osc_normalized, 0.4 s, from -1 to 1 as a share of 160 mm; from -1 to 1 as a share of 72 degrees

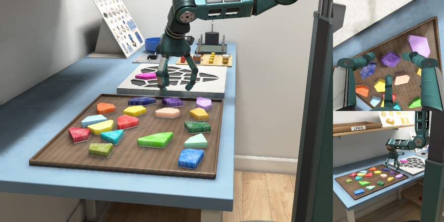R 340 -25 64, 1 -1 -100, -49 87 -1, 72, tips 0 -44 153, 39 22 153, -38 22 152. Base. Camera 262 1184 395, 8 -94 -32, -100 -8 0

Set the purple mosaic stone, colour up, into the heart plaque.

[-0.020, 0.062, -0.023, 0.002, 0.001, 0.008, 0.03, 0.000, 0.000, 0.000, 0.000, 0.000, 0.000, 0.000, 0.000, 0.000, 0.000, 0.000, 0.000]
